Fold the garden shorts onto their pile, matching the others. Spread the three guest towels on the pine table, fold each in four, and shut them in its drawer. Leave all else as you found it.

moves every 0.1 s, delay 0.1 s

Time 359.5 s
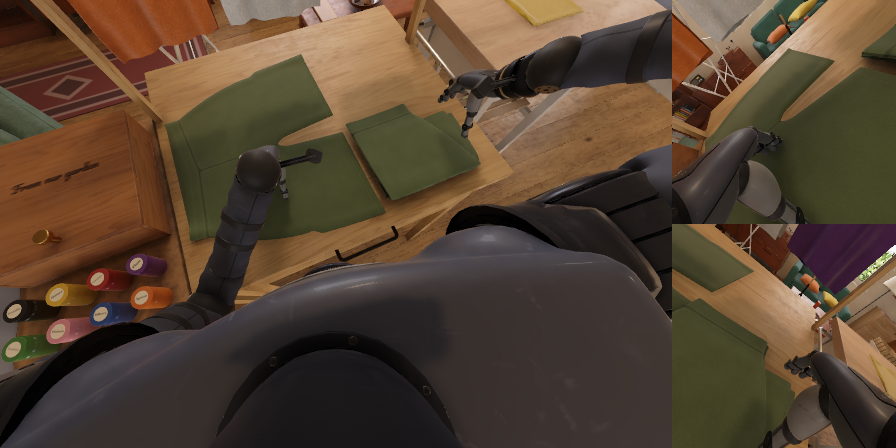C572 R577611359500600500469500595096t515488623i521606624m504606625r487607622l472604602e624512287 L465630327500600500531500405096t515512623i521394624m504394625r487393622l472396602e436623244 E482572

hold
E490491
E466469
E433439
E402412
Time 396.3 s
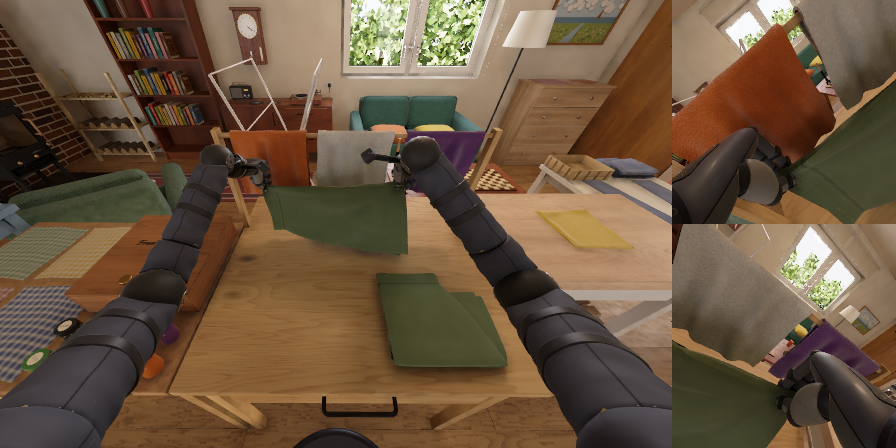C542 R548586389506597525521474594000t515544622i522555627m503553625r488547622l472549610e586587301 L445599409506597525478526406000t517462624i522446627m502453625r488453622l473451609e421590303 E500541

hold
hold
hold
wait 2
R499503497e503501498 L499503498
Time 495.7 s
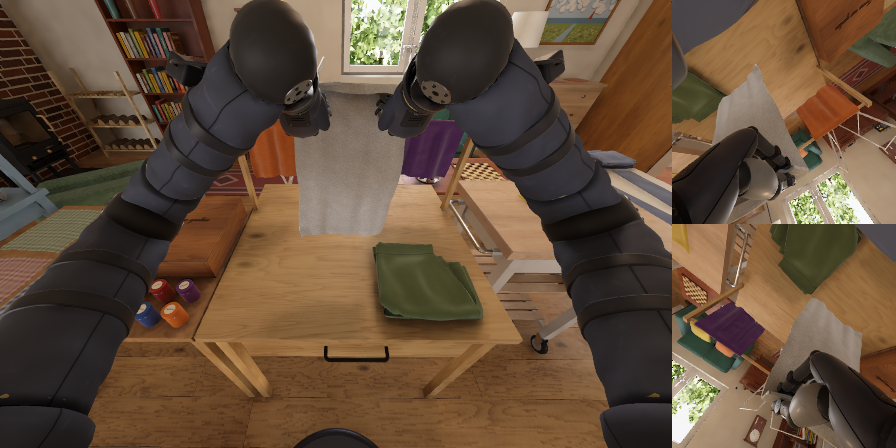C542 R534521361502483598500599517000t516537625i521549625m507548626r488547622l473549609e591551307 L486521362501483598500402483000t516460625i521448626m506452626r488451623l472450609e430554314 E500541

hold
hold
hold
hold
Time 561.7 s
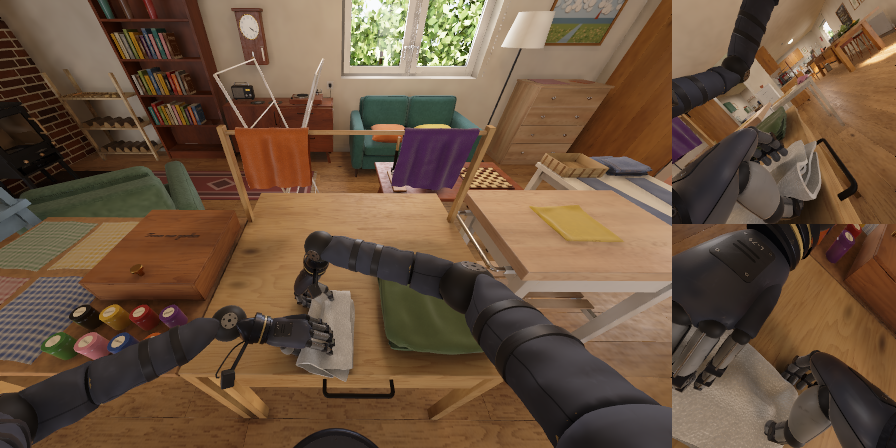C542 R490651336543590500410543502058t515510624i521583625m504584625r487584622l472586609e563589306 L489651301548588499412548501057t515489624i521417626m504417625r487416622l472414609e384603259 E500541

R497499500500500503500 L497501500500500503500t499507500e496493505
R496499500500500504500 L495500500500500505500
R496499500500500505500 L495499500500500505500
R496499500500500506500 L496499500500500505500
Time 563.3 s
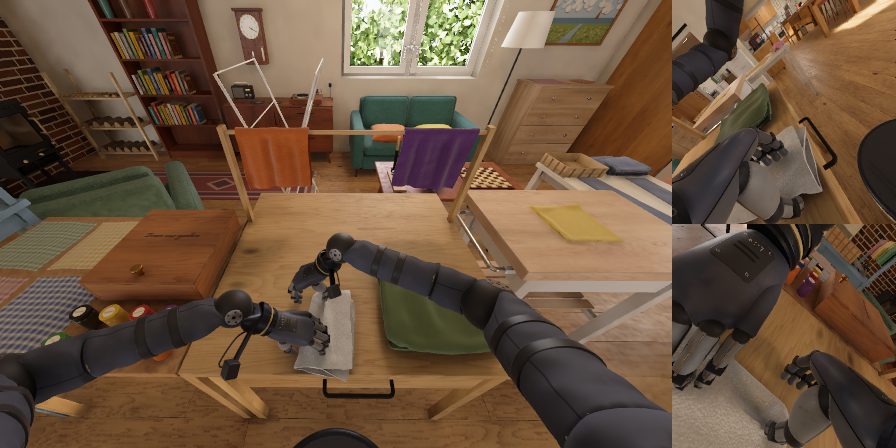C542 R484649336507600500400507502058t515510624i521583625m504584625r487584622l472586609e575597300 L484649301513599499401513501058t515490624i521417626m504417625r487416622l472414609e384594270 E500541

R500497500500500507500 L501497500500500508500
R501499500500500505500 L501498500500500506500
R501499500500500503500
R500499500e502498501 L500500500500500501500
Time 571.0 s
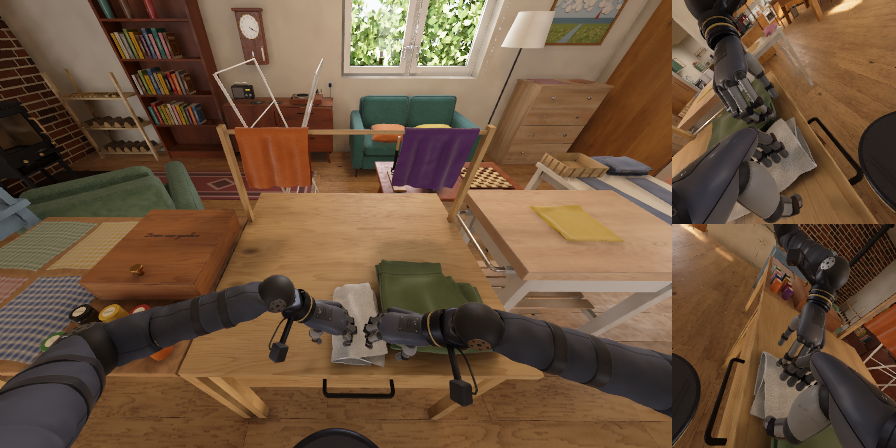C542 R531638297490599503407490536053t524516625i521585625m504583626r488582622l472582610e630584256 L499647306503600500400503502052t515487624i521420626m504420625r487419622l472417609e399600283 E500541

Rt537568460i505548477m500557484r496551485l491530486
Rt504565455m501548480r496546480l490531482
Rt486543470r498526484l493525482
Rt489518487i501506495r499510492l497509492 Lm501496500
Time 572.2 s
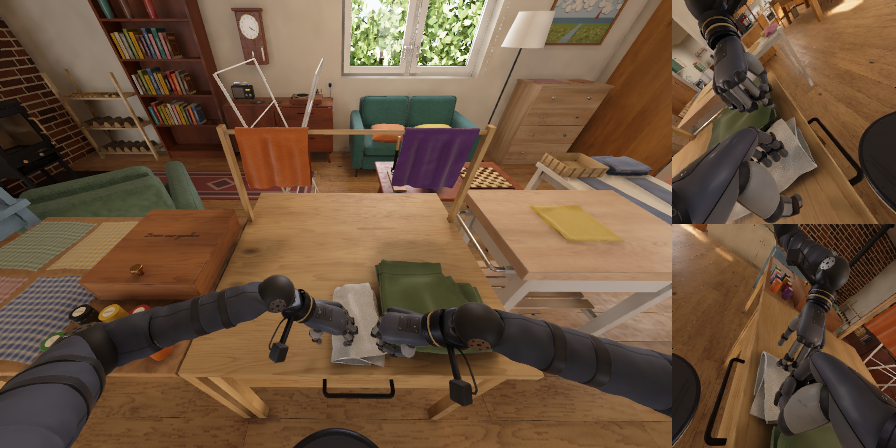C542 R531638297490599503407490536000t525548582i517551625m506543580r490540569l476539565e630584256 L500647306503600500400503502053t515487624i521420625m504419625r487419622l472417609e399600283 E500541

R500501500t497497498m500500495l502500495
R499505499t498498498
R498511499i500498500 L500501500
R497517499i500498500
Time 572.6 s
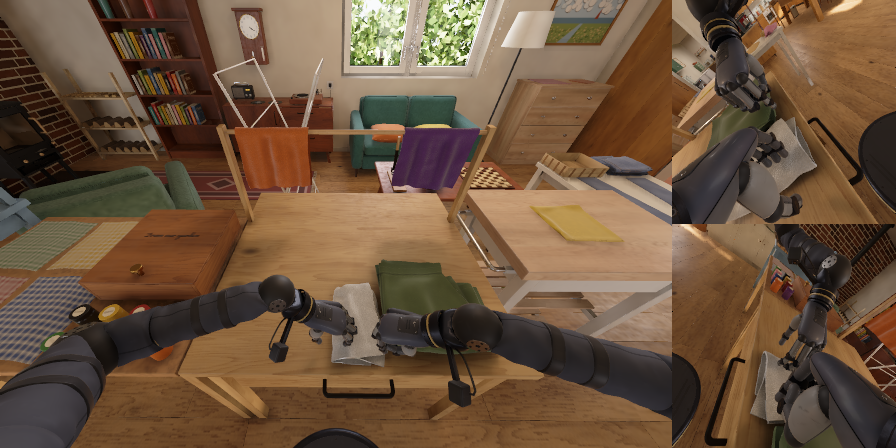C542 R530640297490599503407490536000t522544581i517548624m506543575r490540566l478539560e630586256 L500648306503600500400503502052t515487624i521420625m504419625r487419622l472417609e399600283 E500541

R497520499 L500502500
R497519499i500501500 L500503500
R498517499 L500503500
R499514500i500502501 L500503500
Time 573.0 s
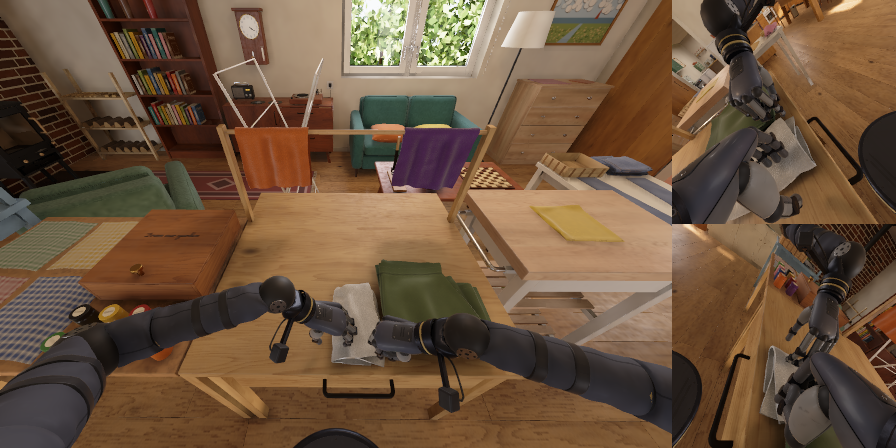C542 R529649297490599503407490536000t521544580i518546624m506543575r490540566l478539560e628590256 L500649306503600500400503502052t515487624i521420625m504419625r487419622l472417609e399601283 E500541

R500512500i500502501 L500504500
R500510500 L500504500
R500509500 L500504500
R500508500 L500505500
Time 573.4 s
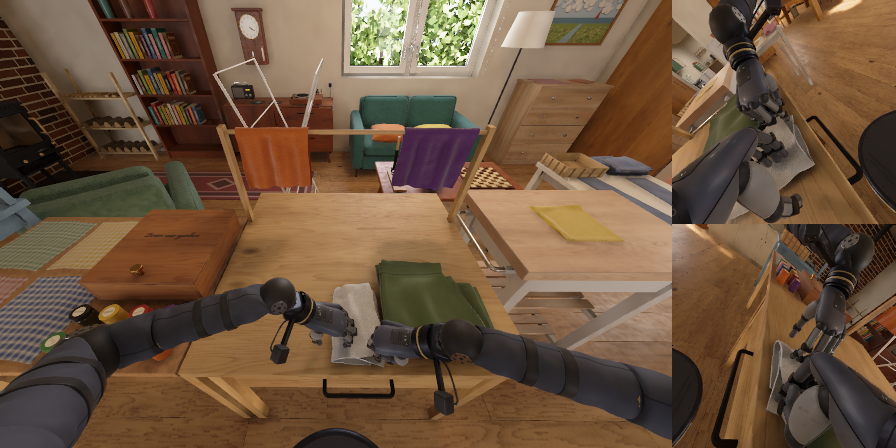C542 R529653297490599503407490536000t521544580i518548624m506543575r490540566l478539560e627592255 L500650306503600500400503502052t515487624i521420625m504419625r487419622l472417609e400601283 E500541

R500507500 L500505500
R500504500 L500504500
R500503499i499501500 L500504500i500500501
hold
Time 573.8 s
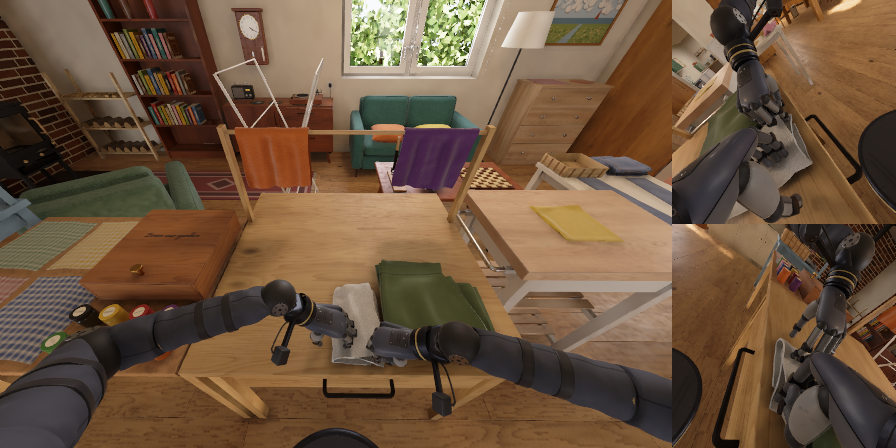C542 R529655297490599504407489536000t521544580i518547624m506543575r490540566l478539560e627592255 L500652306503600500400503502052t515487624i521420625m504420625r487419622l472417609e400602282 E500541

R501503500
Li500499500m499500501
Lr501500500
Ri500501500
R501504500 Lr501500499
R501505500i500500501
L499501500
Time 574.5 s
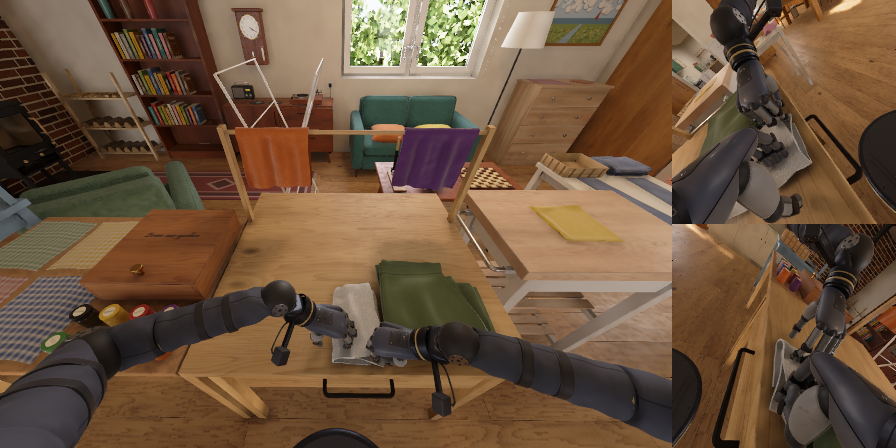C542 R528655297490599504407489536000t521544580i518546623m506543575r490540566l478539560e627593255 L500652306503600500400503502052t515487624i521420625m504420626r488419621l472417609e400602282 E500541

R502505499i500500501
L498501500i501499500m501500500r499500501
Ri499503501 L497502500
L495502500
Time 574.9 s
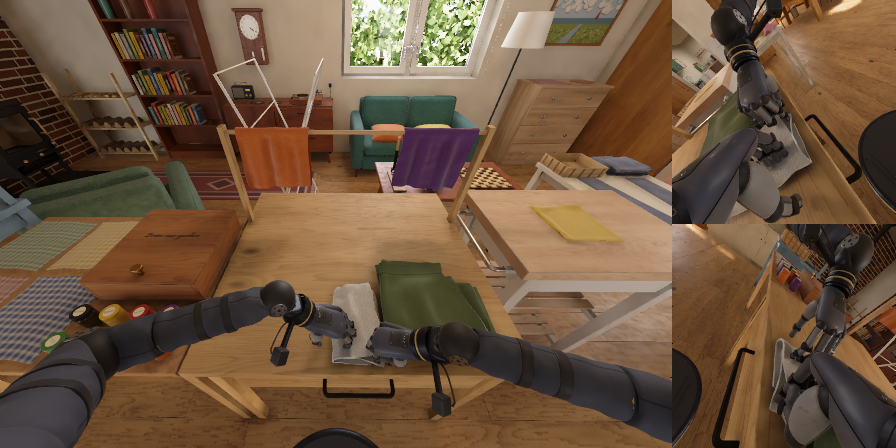C542 R528655297490599504407489536000t521544580i518546624m506543575r490540566l478539560e627592255 L499652306503600500400503502053t515487624i521419625m504419626r487419622l472417609e399602282 E500541

L493501500
Ri499504501 L491501500i500501500
L490502500i500502500m500502500
R501505500i499505501 L489502500
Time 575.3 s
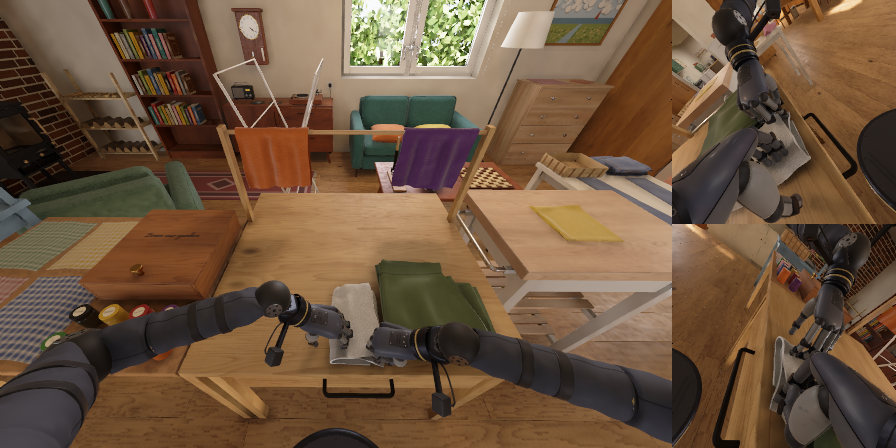C542 R528655297490599504407489536000t521544580i518546624m506543575r490540566l478539560e627592255 L496652306503600500400503502054t515487624i522417625m504418626r487419622l472417609e397601281 E500541

L489501500i500503500m499503499r501501499
L493501500
Li499503500
L499501500r500499500
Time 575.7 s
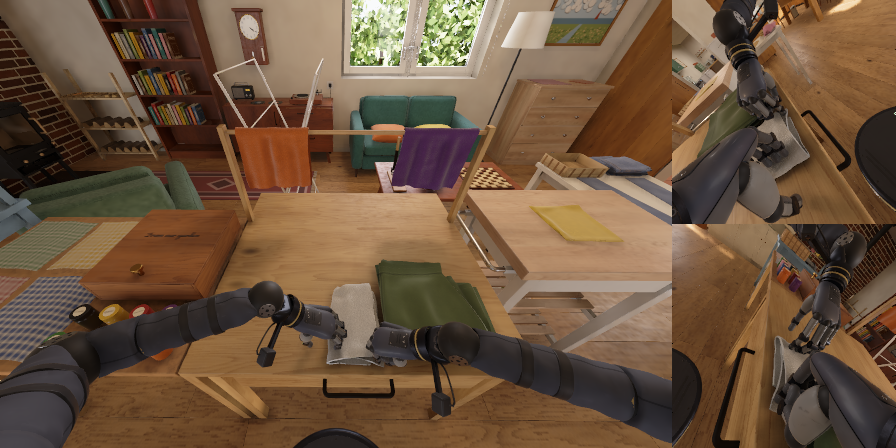C542 R528655297490599504407489536000t521543580i518545624m506543575r490540566l478539560e627593255 L493652306503600500400503502052t515487624i521420625m504420625r488419621l472417609e395600279 E500541

Ri499506502
Li500502500
R501504500i499507502
R501501500i498507502 L500502501
R501497500i498507502 L500503501m501501501
R501494500i498507502 Lm501500501
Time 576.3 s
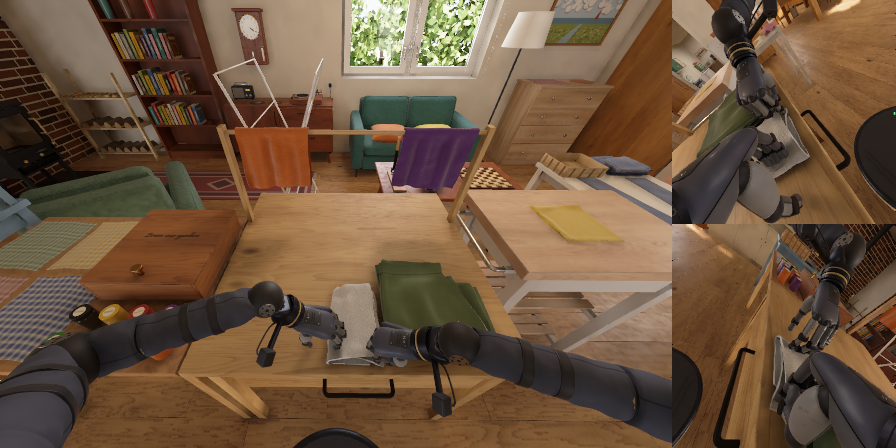C542 R529654297490599504407490536000t521544580i517549625m506543575r490540566l478539560e627592255 L493652306503600500400503502051t515487624i521421625m504421625r488419621l472417609e395600279 E500541

R500492500 L501502500
R500491501i500499500 L502502500
R500491501i501495499 L503502500i500500499
R500492502 L505502500i500499500
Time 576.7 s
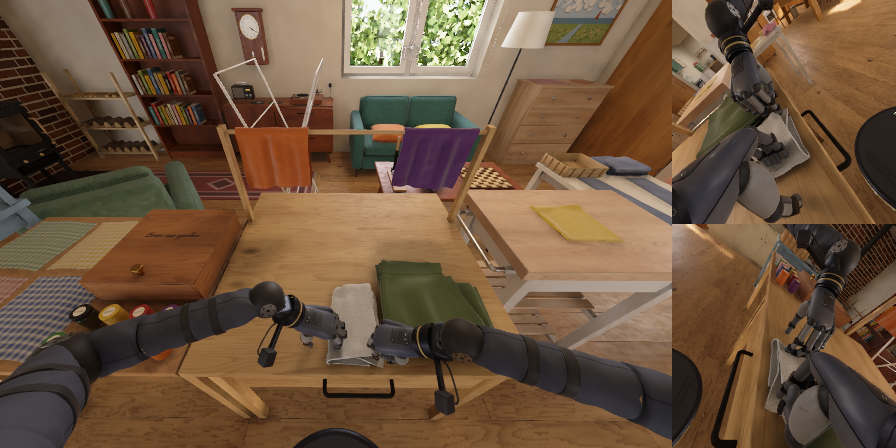C542 R529651297490599504407490536000t521544580i517551626m506543575r490540566l478539560e628591256 L494653306503600500400503502050t515487624i521422625m504421625r488419621l472417609e395600279 E500541

R500492503 L507502500i500498500m500498500r499500501
R500491503 L507501500i500497501
R500490504i500501500 L506501500m500497500
R501490505 L504500500
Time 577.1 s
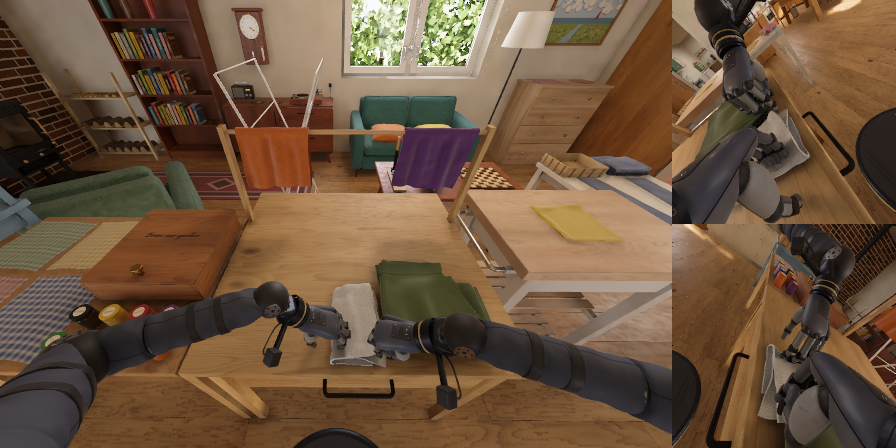C542 R529647298490599504407490536000t521544580i518547624m506543575r490540566l478539560e628589257 L497653306503600500400503502051t515487624i521421625m504421625r487419622l472417609e397601281 E500541

R501489507500501500500 L502498501i500497500
R502488510500502500500i499502501 L500493502m500498501
R503487513500502500500i499502501 L498488502m500498501e497492505
R504486515 L497484503m500499500
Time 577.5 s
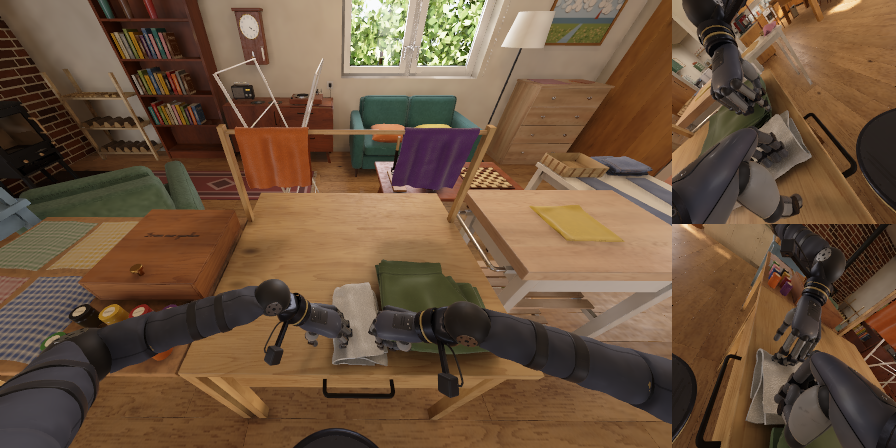C542 R530641303490599504408490538000t521544580i517547624m506543575r490540566l478539560e628587258 L496650306503600500400503502053t515487624i521418625m504418626r487419622l472417609e397599282 E500541

R504487516500502500500 L496483504500498499500i500501500m500501500
R503488515501504501500 L494484505500493498500
R502489514501505502500 L491485506501489496500m500501500
R501488515501506502500 L489484508501487495500i500501500
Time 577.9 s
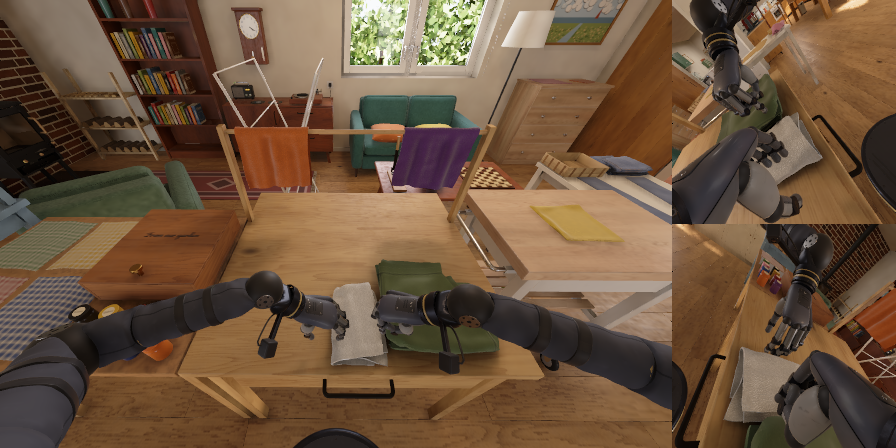C542 R531636309489599505410488542000t521544580i517547624m506543575r490540566l478539560e628585260 L494642308506600501400506492053t515487624i521419625m504419626r487419622l472417609e393597280 E500541

R501489515502506502500 L487484510501487495500
R501490515502506503500 L485484512501486496500
R502490515501506503500 L484483514501486496500
R502490516501506502500 L482483516501486495500
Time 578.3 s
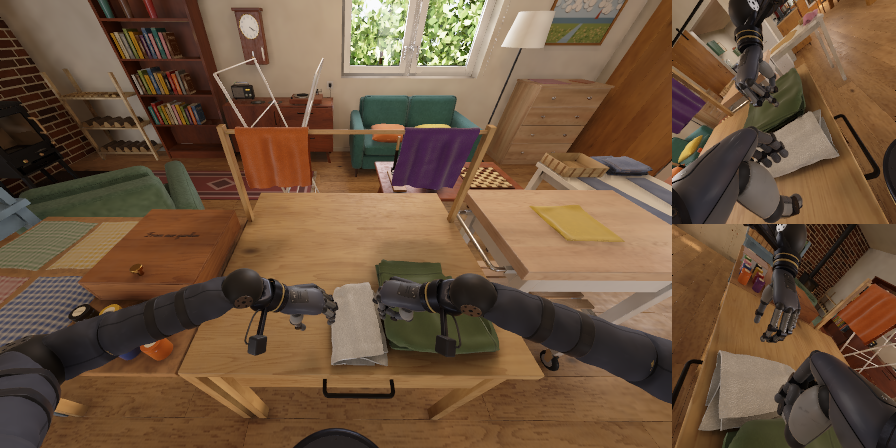C542 R532631316486599508415484550000t521544580i517547624m506543575r490540566l478539560e628585261 L488635314512599505405513472052t515487624i521420625m504419626r487419622l472417609e386593274 E500541

R501490516502506502500 L479483517501486495500
R500491516502506503500 L477482518501487495500
R499492515501505502500 L480484517501489496500
R500496508501503501500 L489491510501493498500
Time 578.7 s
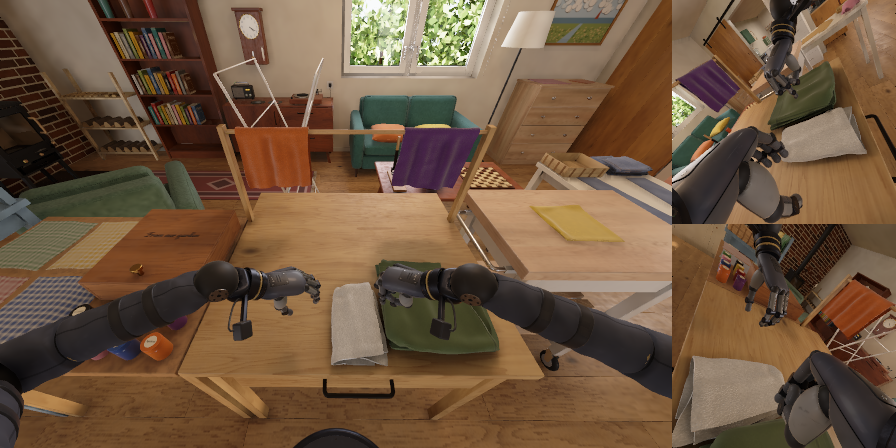C542 R532627323483598512420480557000t521544580i517547624m506543575r490540566l478539560e627585263 L479627322518598509414520454052t515487624i521420625m504419626r487419622l472417609e379588269 E500541

R501499502
hold
R500500500
hold
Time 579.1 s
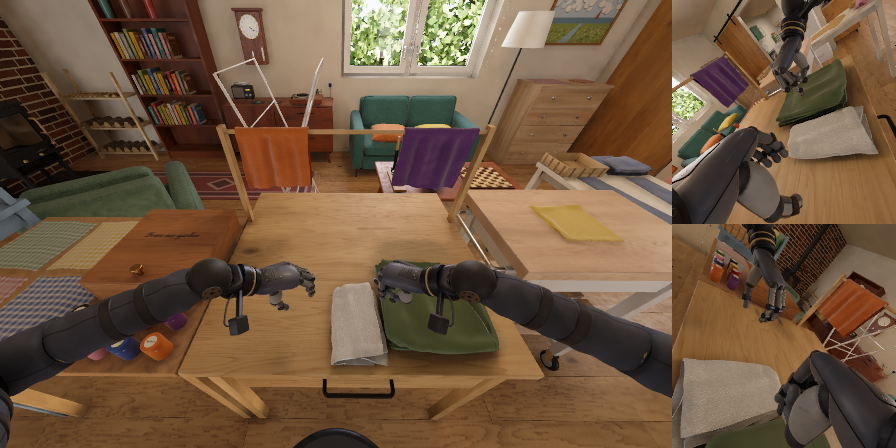C542 R532626324483598512421479557000t521544580i517547624m506543575r490540566l478539560e627586263 L478627323518598510415521452052t515487624i521420625m504419626r487419622l472417609e379588268 E500541

hold
Rt500501504i499506502m500500501
Rt498497522i498518504m499502515r500499507l500499502
Rt496476540i499541503m498519538r499505531l500498519
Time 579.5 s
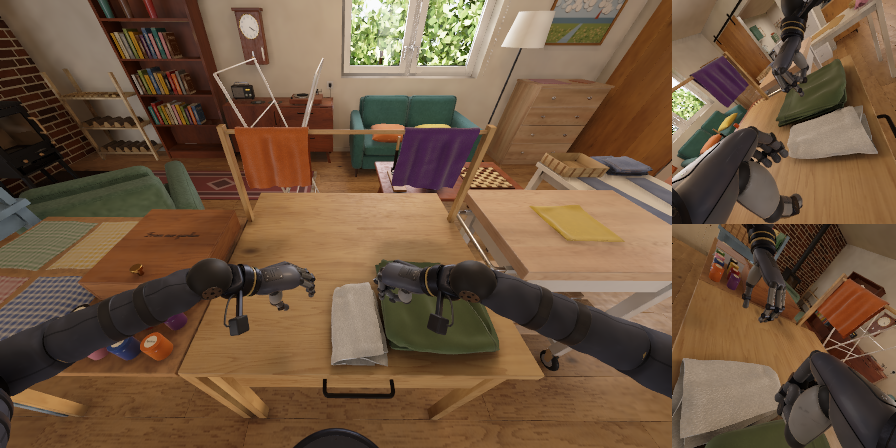C542 R532627324483598512421479557000t521544587i516553626m506543578r490540568l478539560e627586262 L478627323518598510415521452052t515487624i521420625m504419626r487419622l472417609e379588268 E500541

Rt495452538i503548500m498543547r497536553l498515542
Rt496448521i503537498m499553534r496562546l494551544
Rt498466504i502524495m500540513r496557524l493562525
Rt499486498i503511497m500523501r501534503l497545503
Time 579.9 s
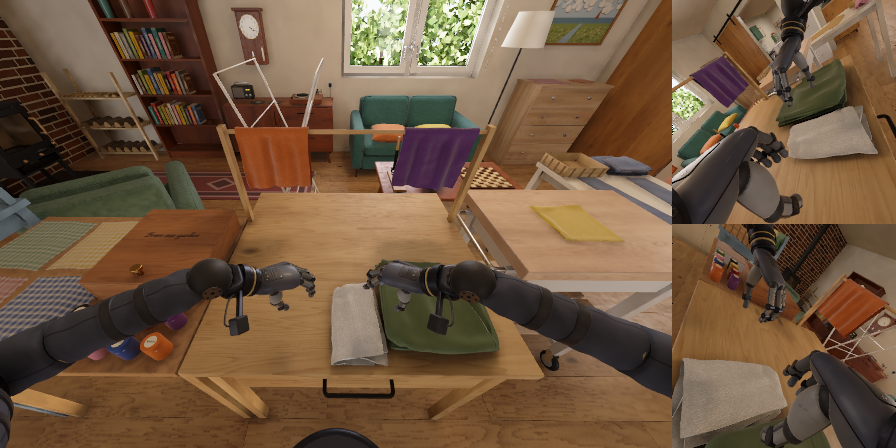C542 R532627324483598512421479557089t516493624i519599626m504594626r486592624l473581610e627586262 L478627323518598510415521452052t515487624i521420625m504419626r487419622l472417609e379588268 E500541

Rt499495498m500513499r502514498l500522494
Rt500497499m500508500l500510495
Rt500498500r501504499l500506497
B502500497
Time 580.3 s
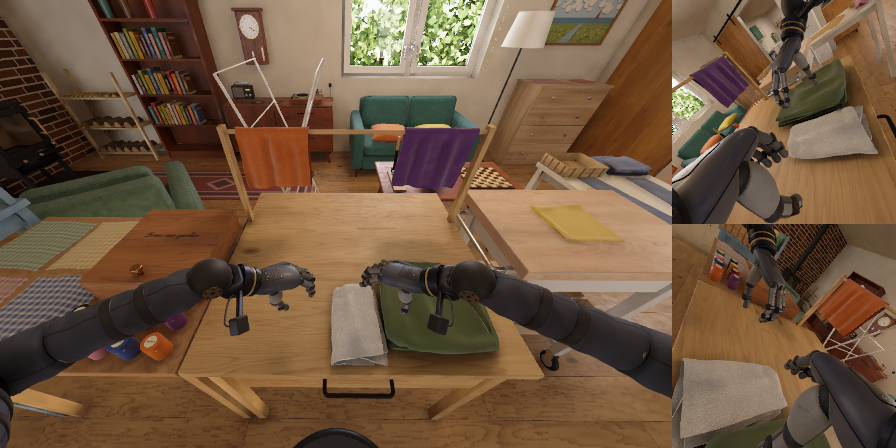C542 R532627324483598512421479557096t515488623i521606624m504606625r488606622l472603603e627586262 L478627323518598510415521452052t515487624i521420625m504419626r487419622l472417609e379588268 E500541

Rl500501499 B508500486
B516500468
R502501502 B524499452
L502501503 B530498441
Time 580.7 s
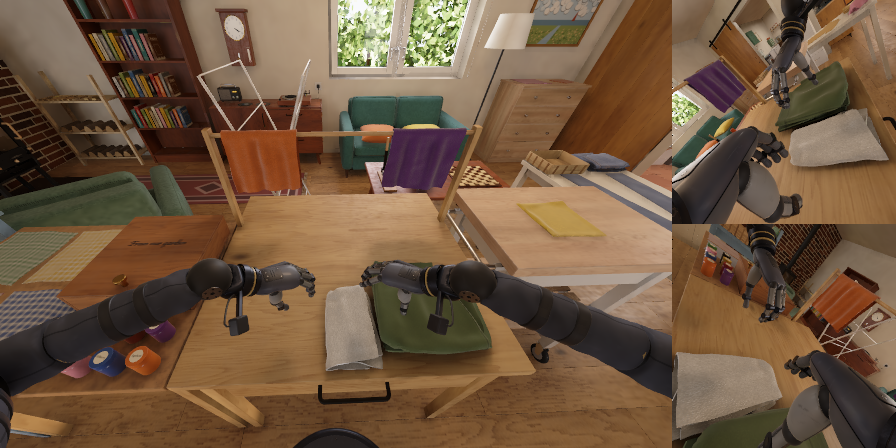C541 R532626324483598513421479557096t515488623i521606624m504607625r488607622l472604602e628586263 L478627323519598510415521452052t515487624i521420625m504419626r487419622l472417609e379588269 E500541

L503500502 B533498439
B531498443
B525499453
L499499498 B517499467
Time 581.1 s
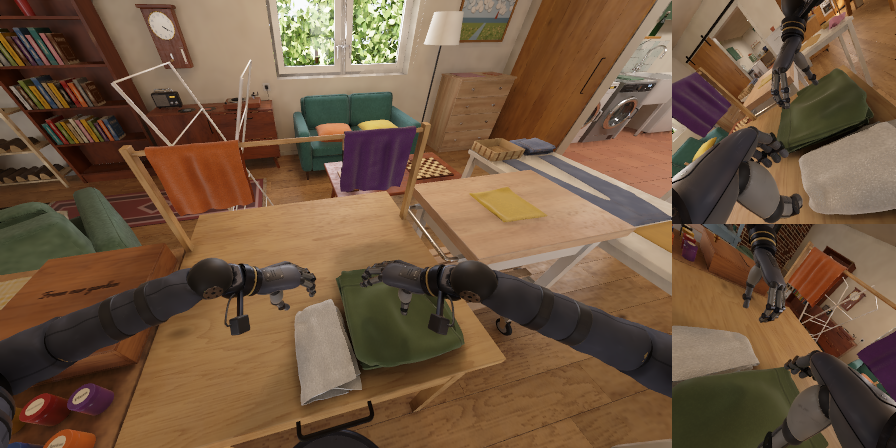C542 R532627324483598512421479557096t515488623i521606624m504607625r488607622l472604602e627585261 L478627322518598510415521452052t515487624i521420625m504419626r487419622l472417609e379588267 E500541

B508500484
R498499498 L498499497
R498499498
hold
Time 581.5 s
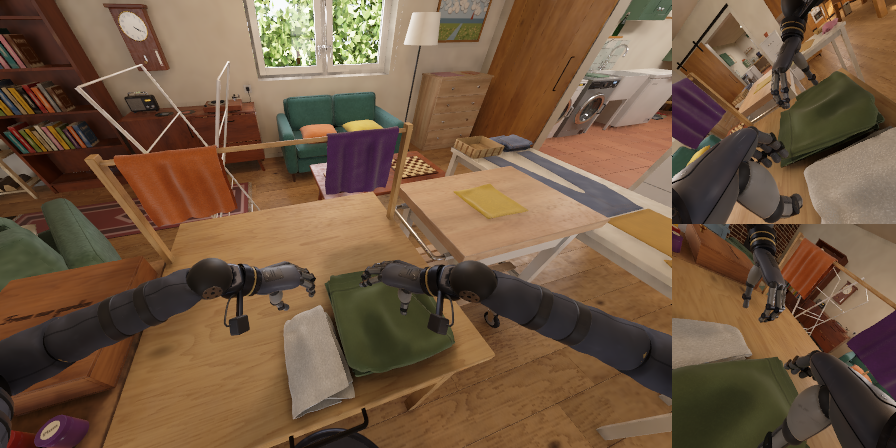C542 R532626324483598512421479557096t515488623i521606624m504607625r488607622l472604602e627586263 L478626323518598510415521452052t515487624i521420625m504419626r487419622l472417609e379588268 E500541

hold
hold
hold
hold
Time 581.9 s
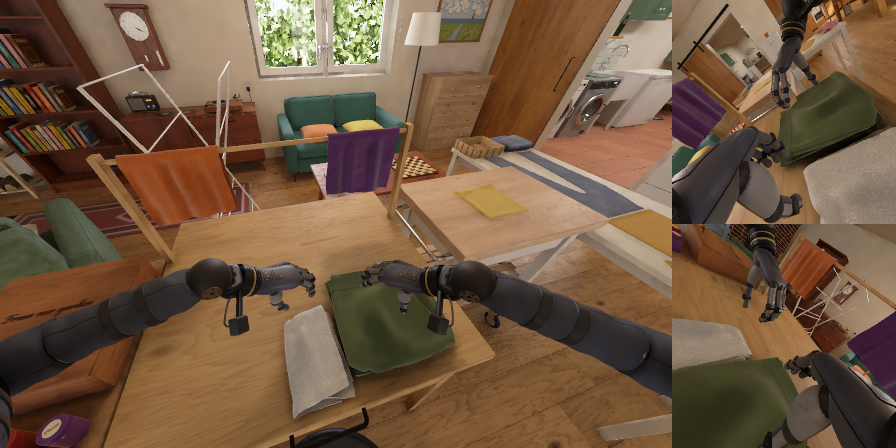C542 R532627324483598512421479557096t515488623i521606624m504607625r488607622l472604602e627586262 L478627322518598510415521452052t515487624i521420625m504419626r487419622l472417609e379588268 E500541

R503496505503502500500t500502501i500495501m500497500r500497500l500499501 L501497503503498500500t500497500i500503500m500503500r501503499l500503500
R506493513506505499500t500511501i500486501m500489500r500489500l500492505 L502493508506495500500t500495500i500505500m500506500r501506499l500505500
R510489520509507499500t500511501i500486501m500488500r500488500 L504489512510492501500i500505500
R512486524512509499500t500513501i500489500m500488500r500488500 L505487515512489501500i500502500m500501500r500503500l501503500
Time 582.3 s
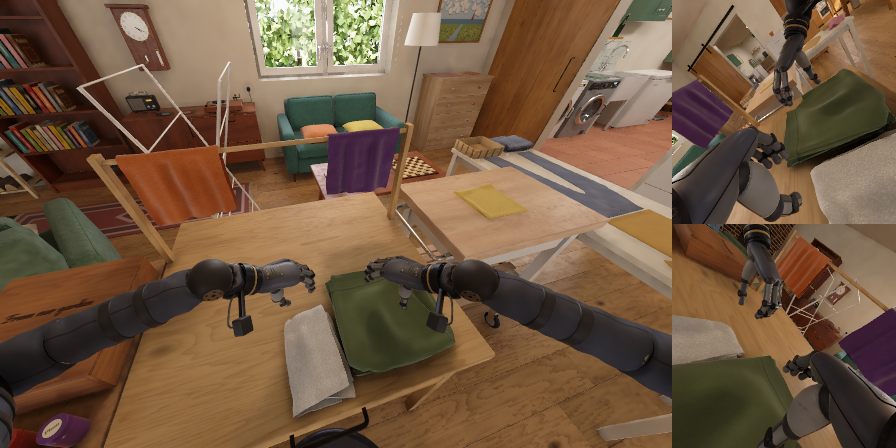C542 R535624329485597522424475560086t515495624i521593626m504597625r488597622l472599605e628586262 L479624326517597520418525448044t515483624i521424625m504424626r488424621l472422609e380590268 E500541

R513485526514510499500i500489500m500488500r500488500l501491504 L505485516513488501500t501487498i500507499m500503499
R512485526514510498500i500489500m500488500r500488500l501489503 L505486516514489501500t500497500i500502500m500502500
R512486526514510498500t500503498i500489500m500488500r500488500l500489502 L505486517514489501500t501490498i500506499m500505499
R511487525513510499500t500508499i500495500m500488500r500488500l500488500 L505487517514488501500t500505501i500498500m500499500
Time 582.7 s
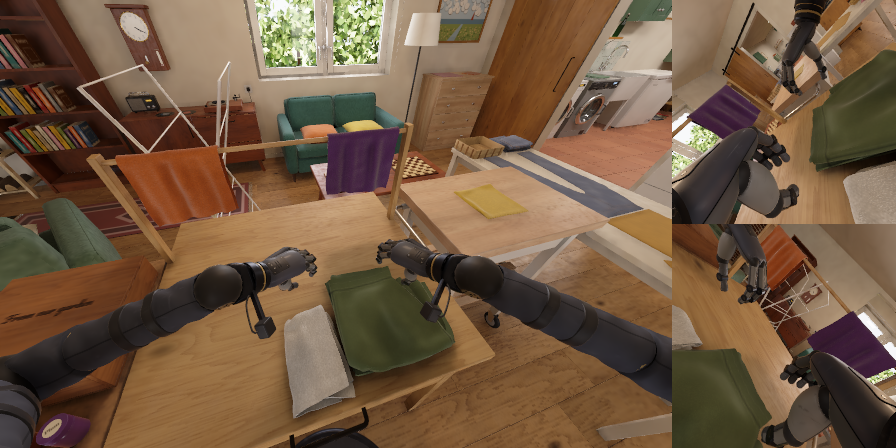C542 R541617342493590543433464565063t515504625i521580626m504583625r488583622l473586609e627588261 L481617334511591541427535441033t515476624i521428625m504427625r488425621l473423609e385597270 E500541

R510487524513510499500t500510500i500495500m500495500r500495500l500494500 L506488517514488501500
R510488523514510498500t500511500i500496500m500495500r500496500l500495500 L506489516514488501500
R509489523514510498500t500503500m500498500r500498500l500497500 L506489516514488501500
R508490523514510498500t501513499i500491499m500494499 L506490517514489501500
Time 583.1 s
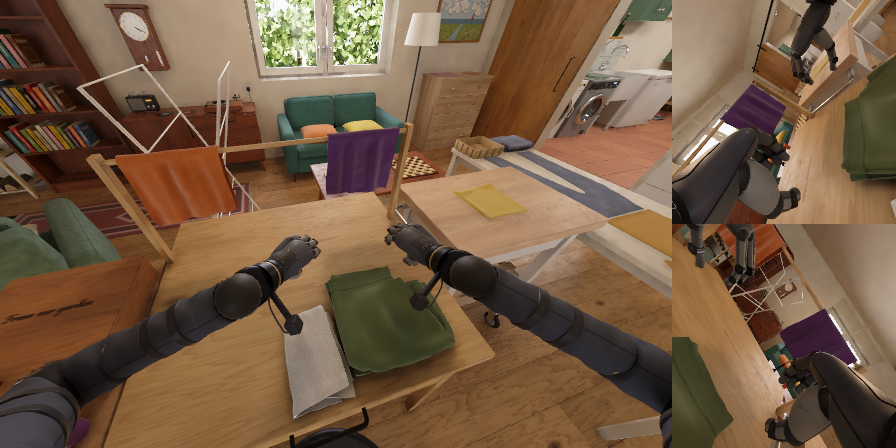C542 R545611353502580560442452566045t515515624i521575626m504575625r488576622l472578609e623595261 L483612342500580560438548437039t515480624i521426625m504425625r488425621l473423609e395608271 E500541

R507492523514510498500t500504500i500499500m500499500 L506492517514489501500
R507493522514511498500t500511498i500496499m500497499 L506492516514488501500
R506493521514511499500t499498500i500504500m500502500 L506493515514488501500
R505493520514510499500e479522502 L506494516514489502500e526514502
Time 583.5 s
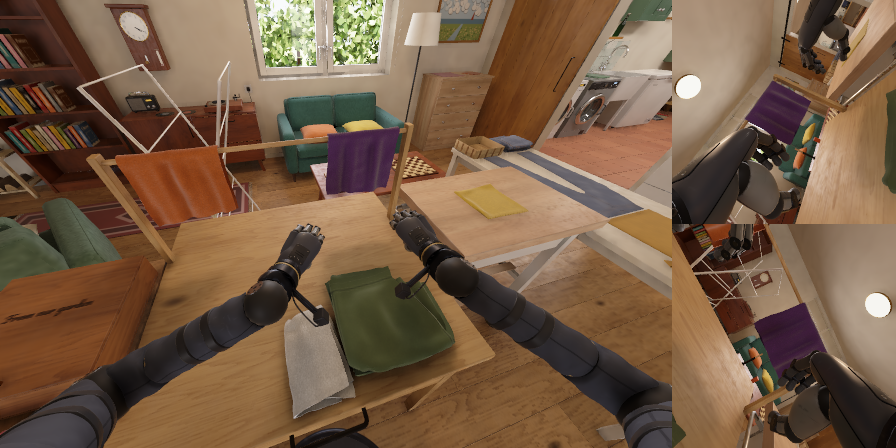C542 R549607363515565574452439563033t515523623i521571625m504573625r488575622l472577609e615606261 L485608350488566574449560438039t515480624i521426625m504425625r488425621l473423609e407616271 E500541

R503495519513510498500 L506496516514488501500e526512503
R502497519513509497500 L507496516514489502500e527511503
R502498518510507494500 L507497516511492506500
R501498517507504489500 L507498516507495510500
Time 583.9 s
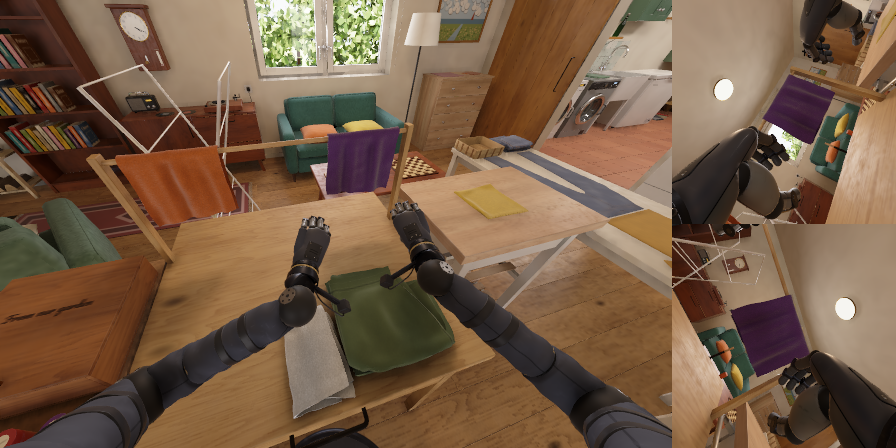C542 R551605372528550582456431557040t515519624i521574625m504574625r488575622l472577609e605614263 L488605358473550582455569444039t515480624i521426625m504425625r488425621l473423609e418621273 E500541

R501498517504502485500 L507498516503498514500
R501499517501501483500 L507498517501500517500
R501499517500500482500 L508498517500500518500
R501499517500500482500 L508499516500500518500
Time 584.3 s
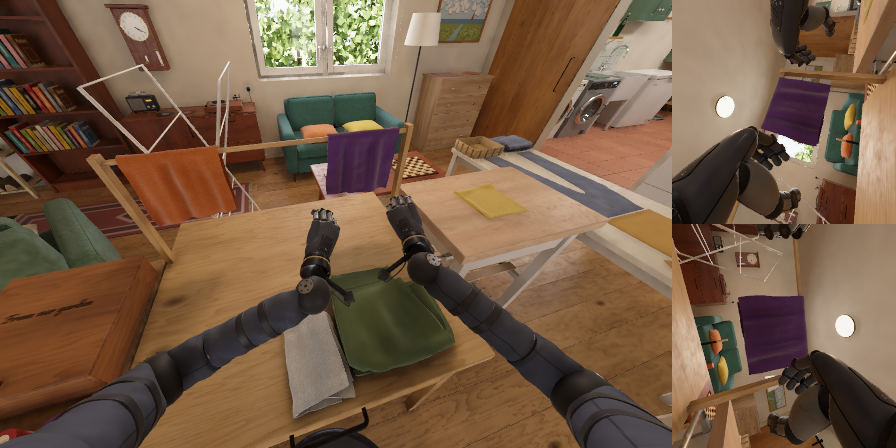C542 R552604380541539583441442556040t515519624i521574625m504574625r488575622l472577609e603611270 L491604365460539583441558445039t515480624i521426625m504425625r488425621l473423609e423618280 E500541

R501499516500500483500 L508499516500500518500
R500499515500500483500 L508499516499500517500e506487518
R500499515500500482500 L507499515499500517500
R500500515500500482500 L507499515500501518500
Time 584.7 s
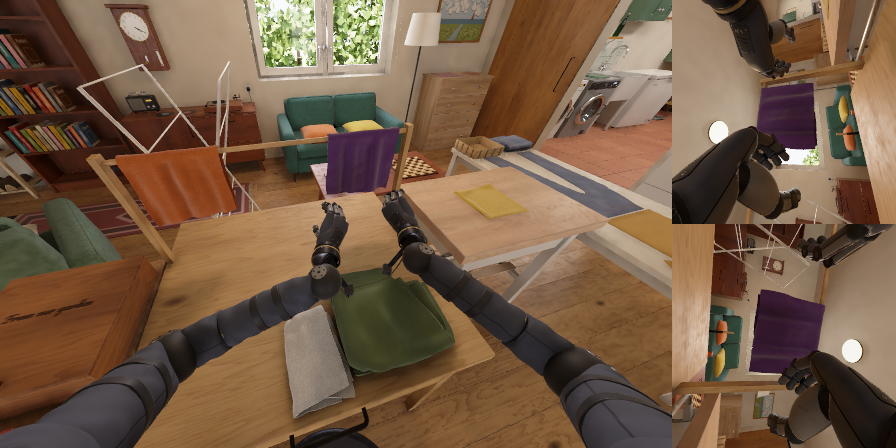C542 R553603387550526582428460557040t515519624i521574625m504574625r488575622l472577609e602607276 L494604372451527583427540444039t515480624i521426625m504425625r488425621l473423609e427613288 E500541

R500500514500499483500 L507499515500501518500
R500500513500499483500 L507500515500500517500
R500500513499500482500 L507501514500500517500
R500501513499500482500e498488514 L506500514500500518500
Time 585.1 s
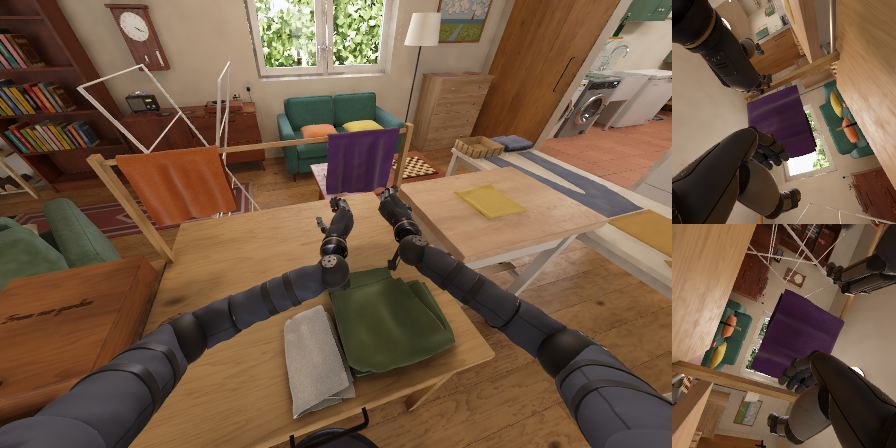C542 R553603393555512583419482556040t515519624i521574625m504574625r488575622l472577609e601603282 L497603379446512583419519444039t515480624i521426625m504425625r488425621l473423609e431608293 E500541

R499501512500500483500e498488512 L504500513500500518500
R499501511500500483500 L503501512500501517500
R498500511500500482500 L503501512500501517500
R498501510500499482500 L502501511499500517500
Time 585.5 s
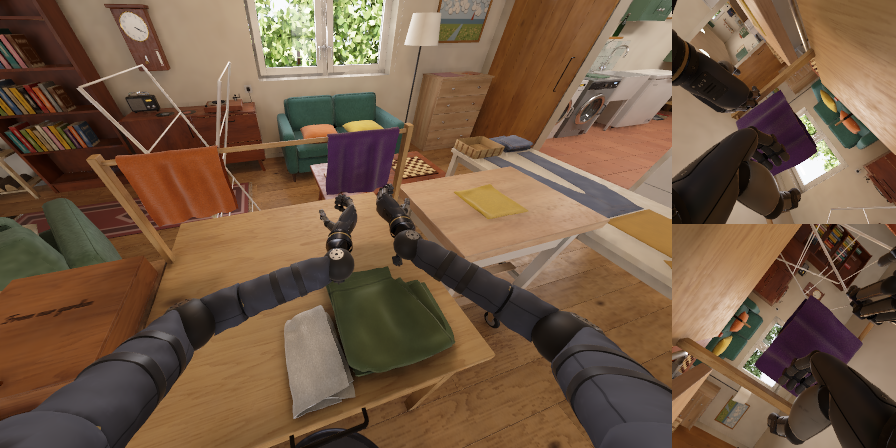C542 R553603398557497582418504557040t515519624i521574625m504574625r488575622l472577609e600598287 L499603385445497583417496445039t515480624i521426625m504425625r488425621l473423609e433603298 E500541

R498502510500499483500 L502502511499501517500e503488510
R498503510500499483500 L502502511500501518500e502487510
R498503510500498483500 L501503511500501518500
R498504510500498482500 L501504510499501517500
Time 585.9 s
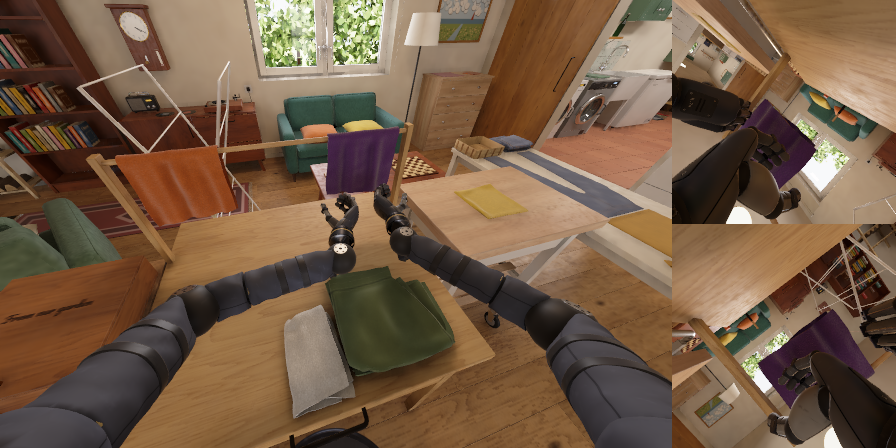C542 R552603403552483584421526555040t515519624i521574625m504574625r488575622l472577609e598595291 L500603389448482584421474445039t515480624i521426625m504425625r488425621l473423609e435598301 E500541

R499504509500499482500 L501505510499501517500
R499505509500499483500 L501504510499501517500
R499506509500499483500 L501505509499501517500
R498507509499498483500 L500506509500501518500
